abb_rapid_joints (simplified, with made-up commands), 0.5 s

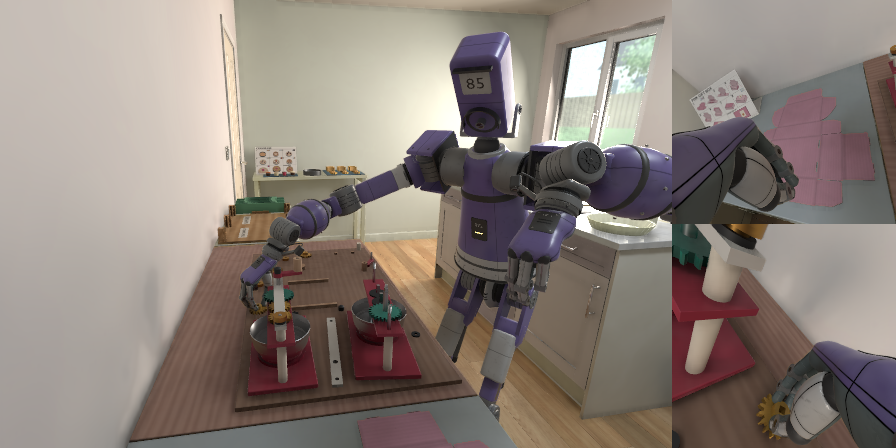R joints 75 42 -61 62 52 -49 24, 646 -321 34, 0 0 -100, 100 -5 0, 13, tips 15 32 124, 24 59 126, 6 61 125, -10 40 61. L joints 105 70 -72 106 69 -76 41, 521 331 274, 0 0 -100, -100 -8 0, 0, tips 14 -41 124, 24 -50 125, 6 -50 125, -10 -41 61. Torso joints 487. Base. Camera 1086 544 542, -62 -73 -28, -76 65 0
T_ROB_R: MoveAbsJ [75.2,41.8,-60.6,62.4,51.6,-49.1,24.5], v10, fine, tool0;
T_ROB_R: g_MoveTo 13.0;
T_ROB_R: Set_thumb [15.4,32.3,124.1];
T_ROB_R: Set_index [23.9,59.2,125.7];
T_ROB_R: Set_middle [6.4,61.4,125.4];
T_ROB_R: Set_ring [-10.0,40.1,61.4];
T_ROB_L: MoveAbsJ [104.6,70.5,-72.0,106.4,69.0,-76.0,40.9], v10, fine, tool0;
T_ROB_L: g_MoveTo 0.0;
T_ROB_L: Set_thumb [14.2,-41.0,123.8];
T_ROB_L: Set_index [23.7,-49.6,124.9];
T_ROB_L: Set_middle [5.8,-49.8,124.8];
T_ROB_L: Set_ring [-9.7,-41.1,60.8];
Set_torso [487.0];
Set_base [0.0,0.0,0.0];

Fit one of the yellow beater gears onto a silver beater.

T_ROB_R: MoveAbsJ [75.9,42.7,-60.2,64.2,51.7,-50.8,24.8], v30, fine, tool0;
T_ROB_R: g_MoveTo 0.0;
T_ROB_R: Set_thumb [16.2,41.3,121.5];
T_ROB_R: Set_index [22.9,54.5,124.3];
T_ROB_R: Set_middle [6.2,56.2,123.4];
T_ROB_R: Set_ring [-10.0,40.6,58.2];
T_ROB_L: Set_thumb [14.6,-44.5,122.8];
T_ROB_L: Set_index [23.2,-48.3,124.4];
T_ROB_L: Set_middle [6.4,-48.2,124.0];
T_ROB_L: Set_ring [-9.7,-41.2,60.7];
Set_base [0.0,-0.3,0.0];
